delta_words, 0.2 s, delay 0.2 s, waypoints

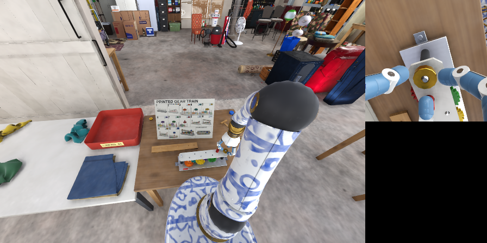R 260 644 371, 3 100 -1, -66 1 -75, 36, tips 0 -30 146, 21 12 145, -20 12 145. Base. Camera 779, 0 73 68, 100 0 0

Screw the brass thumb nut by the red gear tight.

R down 12 ccw 6 open 5t500502501i503502501m497502501 B501500500
